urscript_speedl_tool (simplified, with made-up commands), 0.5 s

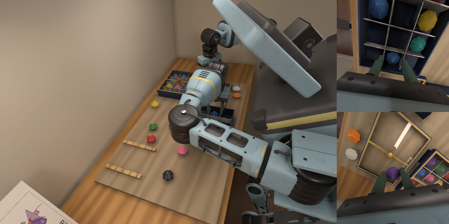R 161 585 948, 0 100 0, -92 0 -39, 38. L 161 637 737, 1 100 0, -93 1 37, 49. Base. Camera 693, -6 65 76, 100 9 0

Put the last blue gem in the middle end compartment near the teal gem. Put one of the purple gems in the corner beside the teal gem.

right: speedl(in_tool([0.000, 0.000, 0.000, 0.00, 0.00, 0.00]), a=5)
right: rq_move(170)
left: speedl(in_tool([0.041, 0.067, -0.049, 0.00, 0.00, 0.06]), a=5)
left: rq_move(142)
set_base([0.000, 0.000, 0.000])
